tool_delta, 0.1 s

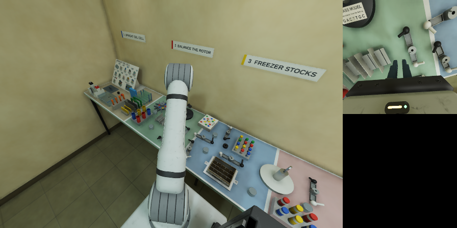R 55 709 671, 0 100 -1, 57 -1 -82, 12. Base. Camera 1581, 0 67 74, 100 0 0

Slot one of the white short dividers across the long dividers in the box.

R501444503501501480500 B500500500
